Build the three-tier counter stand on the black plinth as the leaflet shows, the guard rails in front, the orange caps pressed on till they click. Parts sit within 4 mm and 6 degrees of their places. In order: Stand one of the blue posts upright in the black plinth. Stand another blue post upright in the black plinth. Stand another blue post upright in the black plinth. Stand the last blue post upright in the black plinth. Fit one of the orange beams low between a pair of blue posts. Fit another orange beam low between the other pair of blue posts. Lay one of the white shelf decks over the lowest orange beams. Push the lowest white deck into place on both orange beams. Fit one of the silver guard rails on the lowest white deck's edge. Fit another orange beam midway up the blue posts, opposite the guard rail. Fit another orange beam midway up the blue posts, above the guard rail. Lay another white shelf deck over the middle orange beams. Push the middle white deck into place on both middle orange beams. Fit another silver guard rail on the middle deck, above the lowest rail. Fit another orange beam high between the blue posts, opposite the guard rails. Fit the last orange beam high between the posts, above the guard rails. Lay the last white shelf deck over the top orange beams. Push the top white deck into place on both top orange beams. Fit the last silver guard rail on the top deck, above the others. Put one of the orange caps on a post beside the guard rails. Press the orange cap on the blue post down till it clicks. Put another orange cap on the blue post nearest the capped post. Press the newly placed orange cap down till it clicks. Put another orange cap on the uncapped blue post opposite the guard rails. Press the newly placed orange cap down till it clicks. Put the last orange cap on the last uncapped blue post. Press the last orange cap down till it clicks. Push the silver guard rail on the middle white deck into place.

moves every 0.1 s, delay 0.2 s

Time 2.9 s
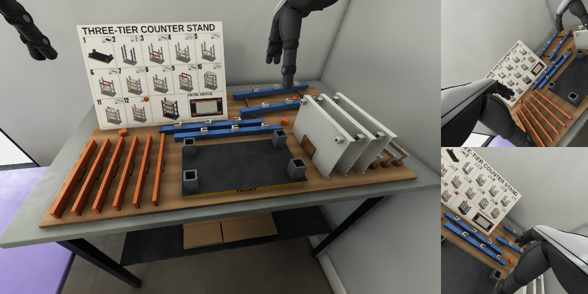C543 R528534336500600500499500600096t515488623i521606624m504606625e592513287 L445520297500600500501500400096t515512623i521394624m504394625e383505254 E500544

hold
R500498500 L500498500
R500494499e498501502 L500494499e501499504
R500488498e496499502 L500488498e502496506
R500482498501500500500e495494500 L500483498e503491506
R500478499e495489498 L500479498501500500500e503487504
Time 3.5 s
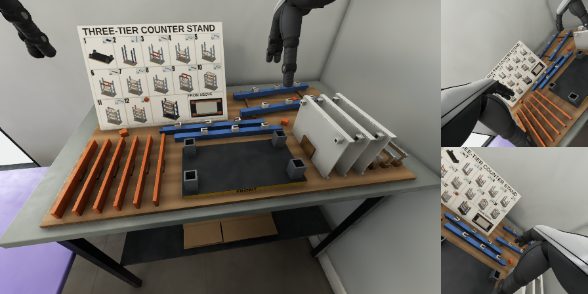C543 R528533336500600500499500600096t515488623i521606624m504606625e592514287 L445519297500600500501500400096t515512623i521394624m504394625e383506255 E500544

R500475499e493486497 L500475499e504483503
R500475500e493484497 L500475500e504481501
R500476500e494482496 L500476500e504481500
R500478500e495483496 L500478500e503482500
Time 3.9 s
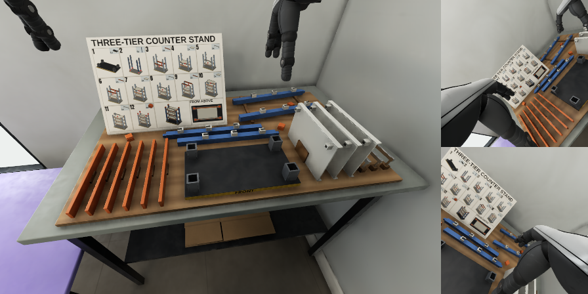C543 R528532340500600501499499600096t515488623i521606624m504606625e590519291 L445518301500600501501501400096t515512623i521394624m504394625e385510262 E500544

R500477500e495482495 L500478500e503481499
R500477500e495481495 L500477500e503480498
R500478500e495482495 L500478500e503481498
R500480500e496483496 L500480500e503483499
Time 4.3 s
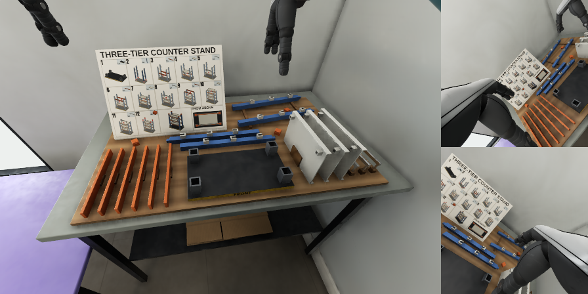C543 R528532345500600501499499600096t515488623i521606624m504606625e587521294 L445518305500600501501501400096t515512623i521394624m504394625e386512266 E500544

R500482500e496484496 L500481501e503483499
R500481500e496484496 L500481501e502483498
R500482500e496484496 L500481500e502483498
R500480501e496483496 L500481500e503483499
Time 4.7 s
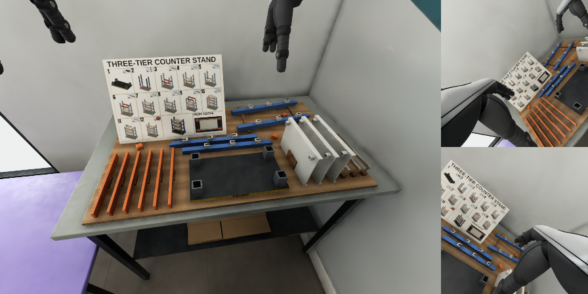C543 R528532349500600501499499600096t515488623i521606624m504606625e585522296 L445518310500600501501501400096t515512623i521394624m504394625e387513269 E500544

R500481501e496484496 L500481500e503483499
R500482500e496485497 L500482500e502484499
R500481500e495484497 L500480501e503483500
R500479501e495482497 L500479501e504482500
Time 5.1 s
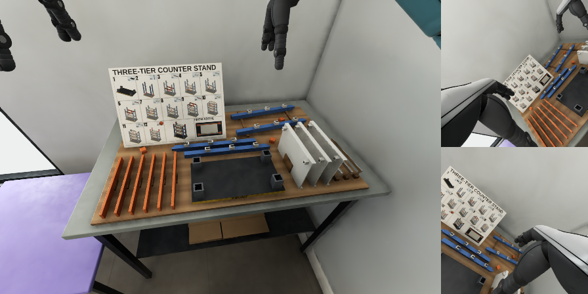C543 R528532352500600501499499600096t515488623i521606624m504606625e583524298 L445518313500600501501501400096t515512623i521394624m504394625e388514272 E500544

R500481501e495483497 L500481501e503483500
R500482501e495484497 L500481501e503483500
R500480500e495484497 L500480501e504483501
R500481500e494485498 L500481500499500500500e504484502
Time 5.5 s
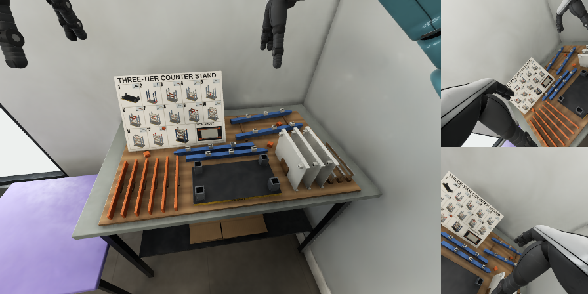C543 R528533356500600501499499600096t515488623i521606624m504606625e581526300 L445519317500600501501501400096t515512623i521394624m504394625e389516275 E500544

R500485501499500500500e495487498 L500484501e502486501
R500489501e495492499 L500489501e502490502
R500495501e496499501 L500495501e502497503
Re497502501 Le502501503
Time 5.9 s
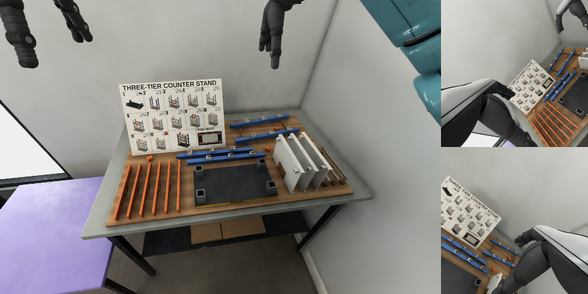C543 R528536359500600500499500600096t515488623i521606624m504606625e579529302 L445521320500600500501500400096t515512623i521394624m504394625e391518279 E500544

hold
hold
hold
B500499501
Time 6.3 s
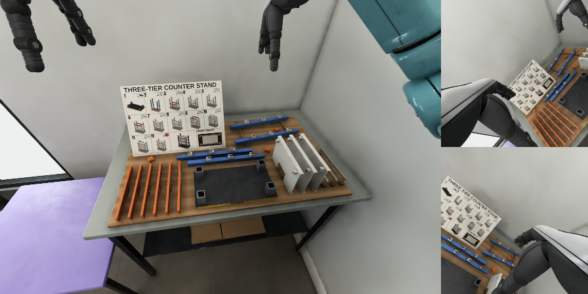C543 R528536359500600500499500600096t515488623i521606624m504606625e578530302 L445522320500600500501500400096t515512623i521394624m504394625e391519280 E500544

B503494507
B507485519
B512474532
B517464544
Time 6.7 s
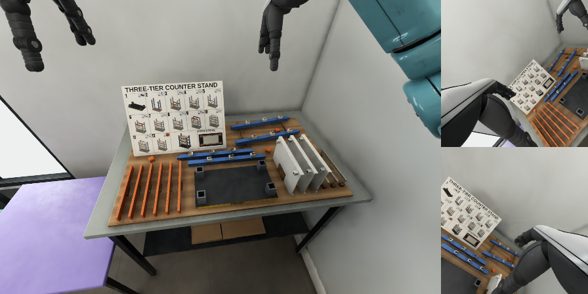C543 R528536359500600500499500600096t515488623i521606624m504606625e578530302 L445521320500600500501500400096t515512623i521394624m504394625e391519281 E500544

B522455555
B526449563
B528446568
B529444570
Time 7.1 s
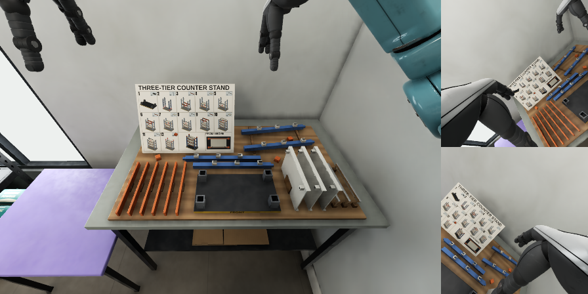C543 R528536359500600500499500600096t515488623i521606624m504606625e577530300 L445521320500600500501500400096t515512623i521394624m504394625e390519282 E500544

B529444570
B528446567
B525451562
B522457554
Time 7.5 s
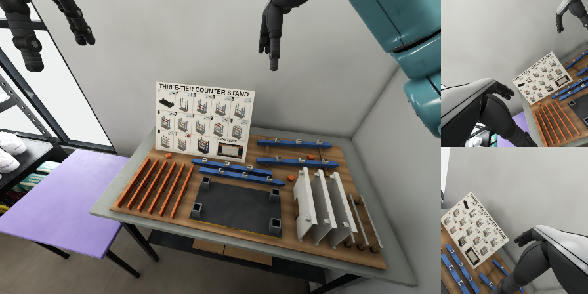C543 R528536359500600500499500600096t515488623i521606624m504606625e577530299 L445521320500600500501500400096t515512623i521394624m504394625e390519282 E500544

B517465544
B512475532
B507485519
hold
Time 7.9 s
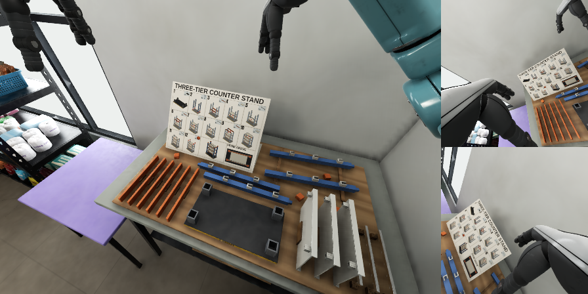C543 R528536359500600500499500600096t515488623i521606624m504606625e577530301 L445521320500600500501500400096t515512623i521394624m504394625e390519280 E500544

hold
hold
L500500500
hold
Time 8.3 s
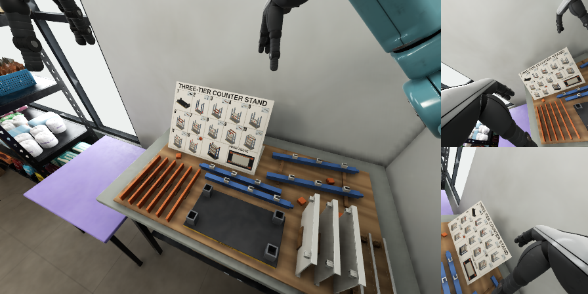C543 R528536359500600500499500600096t515488623i521606624m504606625e578530303 L445521320500600500501500400096t515512623i521394624m504394625e391519280 E500544

hold
hold
hold
R502503503
R507514511500502500500
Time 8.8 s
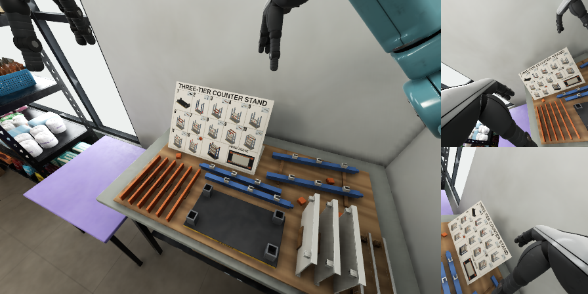C543 R528536359500600500499500600096t515488623i521606624m504606625e578530302 L445521320500600500501500400096t515512623i521394624m504394625e391519280 E500544

R516533524499505500500e509512500
R527554536499508500500e518518497
R543574544500510499500e523525496
R559593544500511497500e526534493
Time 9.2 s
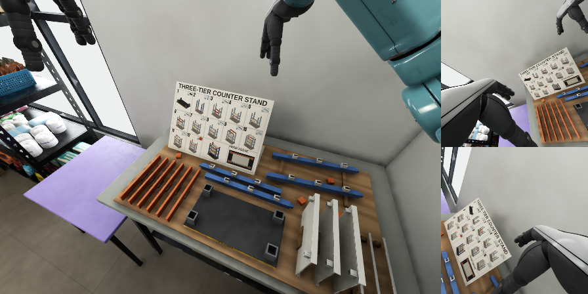C543 R531542364500600499502501600096t515488623i521606624m504606625e580533303 L445521320500600500501500400096t515512623i521394624m504394625e391519280 E500544

R574608537500511495500e529536490
R586615524500510493500e532536485
R595615509500509492500e532535482
R596607493499506491500e530532479
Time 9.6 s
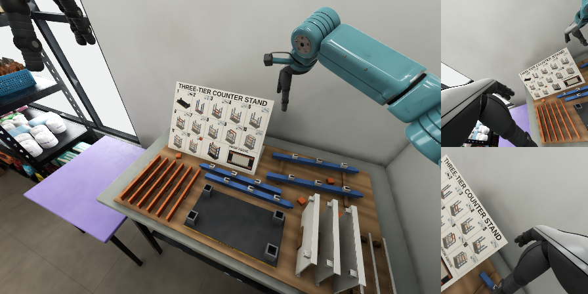C543 R554580382504600498517502599096t515488623i521606624m504606625e590545300 L445521320500600500501500400096t515512623i521394624m504394625e391519280 E500544

R590593481499503490500e526527480
R577574475499502491500e522521480
R558552476499501493500e517514484
R536530483499500496500e510508490
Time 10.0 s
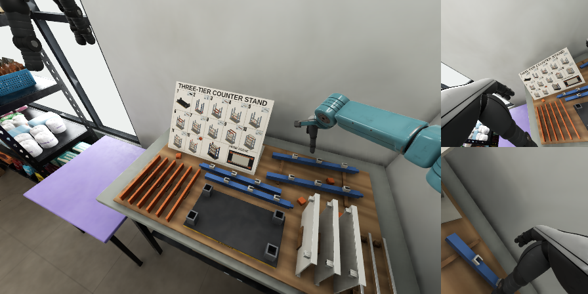C543 R593624381517598495526500596096t515488623i521606624m504606625e601558292 L445521320500600500501500400096t515512623i521394624m504394625e391519280 E500544

R516513492
hold
hold
hold
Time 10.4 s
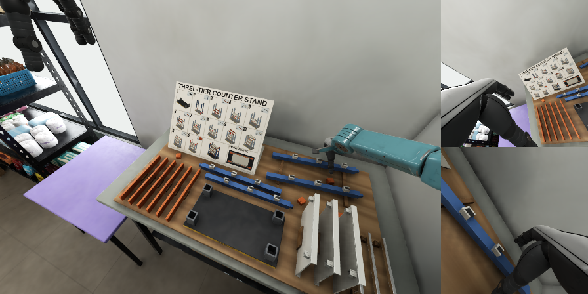C543 R611639374523597494527500596096t515488623i521606624m504606625e606563287 L445521320500600500501500400096t515512623i521394624m504394625e391519280 E500544

hold
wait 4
Rt500504501i500496501m500496500
R499500500500500499500t500510501i500490501m500490500
Rt500510501i500488501m500488500
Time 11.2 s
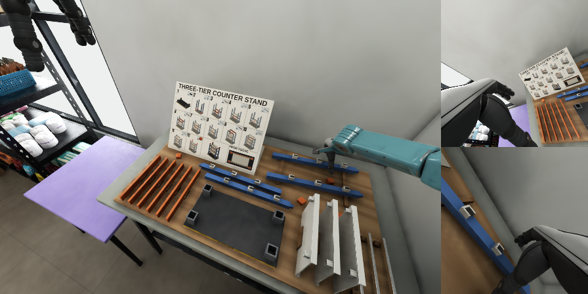C543 R611639374523597494527500596096t515488623i521605624m504606625e606563287 L445521320500600500501500400096t515512623i521394624m504394625e391519280 E500544

Rt500512500i500488500m500488500
Rt500512500i500489500m500488500
Rt500512500i500489500m500488500
Rt500513500i500489500m500488500
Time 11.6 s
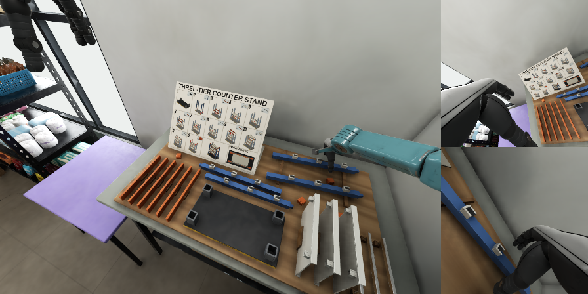C543 R610639374524597494527500596078t515500624i521592626m504594625e606563288 L445521320500600500501500400096t515512623i521394624m504394625e391519280 E500544

Rt500512500i500489500m500488500
R501500499t500510500i500495500m500493500
Rt500502500i500494500m500495500
Rt500502500m500497500
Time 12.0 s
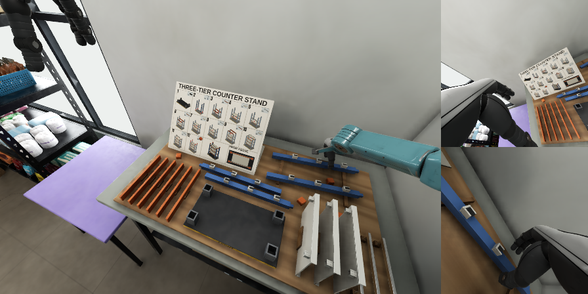C543 R611639374524597494527500596048t515515624i521578626m504578625e606563288 L445521320500600500501500400096t515512623i521394624m504394625e391519280 E500544

Rt500503499i500496499
Rt501520496i500487497m500493498
Rt500502500i500498500m500499500
R500504500i500503501
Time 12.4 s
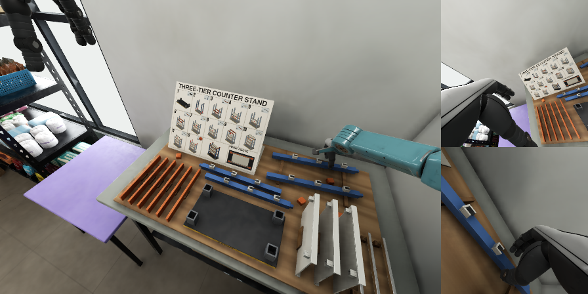C543 R611639373524597494527500596038t515520624i521572625m504573625e606563287 L445521320500600500501500400096t515512623i521394624m504394625e391519280 E500544

R500510500t499491502
R500514501
R500516501
R500513500i500501500
